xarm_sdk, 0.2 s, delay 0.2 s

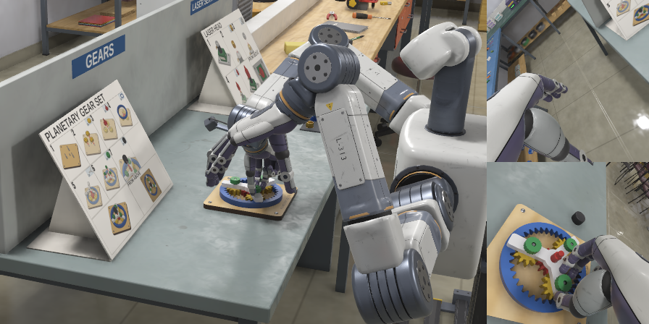R 469 -165 53, 0 1 -100, -16 -99 -1, 25, tips 14 27 124, 24 67 125, 6 67 125, -10 41 66, -21 39 60. L 322 457 339, 0 0 -100, -100 0 0, 96, tips 15 12 123, 21 -106 124, 4 -106 125, -13 -107 122, -28 -104 102. Camera 42 1581 828, 24 -90 -37, -96 -27 5
right.set_servo_cartesian([468.7, -165.4, 53.2, -179.6, 0.1, -9.0])
right.set_gripper_position(221)
right.move_thumb(14.5, 26.7, 124.5)
right.move_index(23.6, 66.6, 125.4)
right.move_middle(6.4, 66.8, 125.4)
right.move_ring(-9.7, 40.5, 65.9)
right.move_little(-21.3, 38.8, 59.8)
left.set_servo_cartesian([321.6, 457.3, 338.8, 180.0, -0.1, -89.9])
left.set_gripper_position(850)
left.move_thumb(15.1, 12.0, 123.1)
left.move_index(21.1, -105.7, 124.2)
left.move_middle(4.0, -106.2, 125.3)
left.move_ring(-12.5, -106.9, 121.5)
left.move_little(-28.1, -104.4, 102.2)

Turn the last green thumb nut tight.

right.set_servo_cartesian([469.0, -165.3, 53.8, -179.9, -0.3, -8.8])
right.set_gripper_position(185)
right.move_thumb(15.4, 30.7, 124.5)
right.move_index(23.6, 63.6, 125.4)
right.move_middle(6.3, 63.8, 125.4)
right.move_ring(-9.7, 40.6, 65.7)
right.move_little(-20.6, 38.9, 59.0)
left.set_servo_cartesian([321.7, 457.5, 338.9, 180.0, -0.1, -89.9])
